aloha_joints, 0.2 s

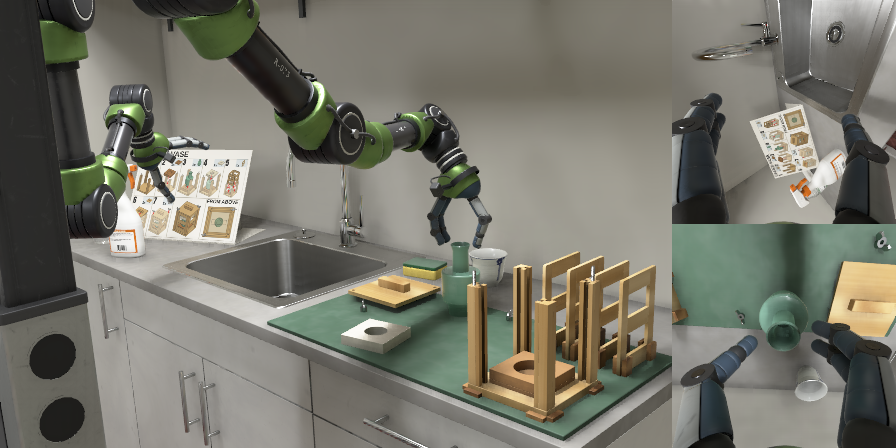R joints -13 44 47 -40 -94 -88, 709 -151 169, 0 0 -100, -15 99 0, 59, tips 0 -39 145, 12 38 147, -12 38 146. L joints 42 -3 130 0 -107 -42, 461 481 291, 82 16 -54, -57 18 -80, 126, tips 0 75 145, 12 -74 147, -12 -74 147. Torso joints 835. Base. Camera -443 -1083 559, 64 73 -23, 74 -67 -5
[0.732, -0.045, 2.277, 0.000, -1.863, -0.734, 1.00, 0.000, 0.075, 0.145, 0.012, -0.074, 0.147, -0.012, -0.074, 0.147, -0.224, 0.766, 0.828, -0.702, -1.632, -1.528, 0.47, 0.000, -0.039, 0.145, 0.012, 0.038, 0.147, -0.012, 0.038, 0.146, 0.835, 0.000, 0.000, 0.000]

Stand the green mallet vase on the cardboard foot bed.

[0.732, -0.045, 2.276, 0.000, -1.863, -0.734, 1.00, 0.000, 0.075, 0.145, 0.012, -0.074, 0.147, -0.012, -0.074, 0.147, -0.224, 0.780, 0.730, -0.700, -1.566, -1.472, 0.44, 0.000, -0.035, 0.145, 0.012, 0.034, 0.147, -0.012, 0.034, 0.146, 0.835, 0.000, 0.000, 0.000]
